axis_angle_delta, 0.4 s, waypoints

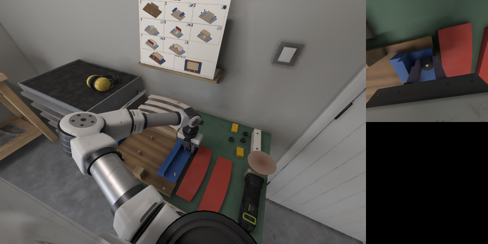R 652 160 42, 0 0 -100, -7 -100 0, 29. Base. Head 22 45. Camera 246 31 662, 66 27 -71, 37 -93 0

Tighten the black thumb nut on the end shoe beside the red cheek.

position: 0.0 -0.1 0.0; rotation: 0.00 0.00 -1.00 16.0; gripper: 4.4
base: 0.0 0.0 0.0
head: -0.1 0.0
